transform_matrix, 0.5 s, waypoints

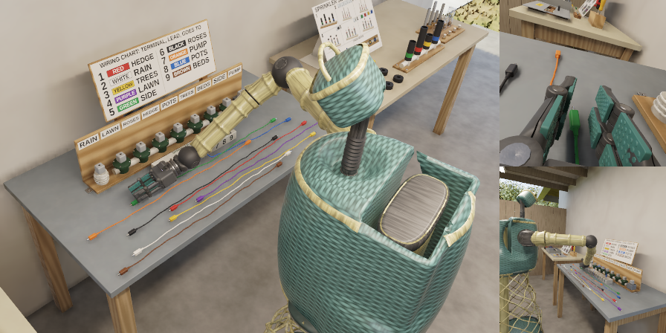R 797 44 50, 33 89 -31, 94 -34 0, 28. Base. Camera -266 944 1355, 41 -64 -65, -82 -58 5
matrix: 0.107 0.939 0.328 0.797 0.291 -0.345 0.892 0.044 0.951 0.000 -0.310 0.050; gripper: 0.028
base: 0.000 0.000 0.000

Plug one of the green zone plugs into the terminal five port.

matrix: 0.110 0.936 0.336 0.797 0.290 -0.353 0.890 0.043 0.951 0.000 -0.310 0.032
